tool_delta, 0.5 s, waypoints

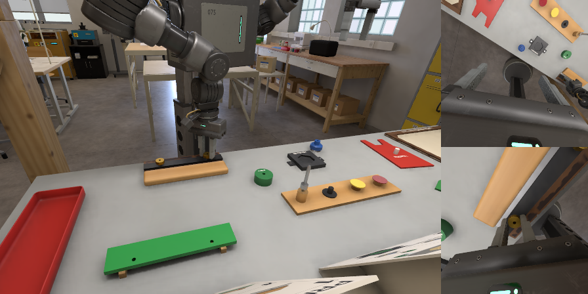R -34 374 629, 0 100 0, -91 0 42, 25. L 408 28 762, 0 100 0, -82 0 -58, 110. Camera 414, 1 49 87, 100 -3 0

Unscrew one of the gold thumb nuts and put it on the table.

R500500499500500437475 L500500500
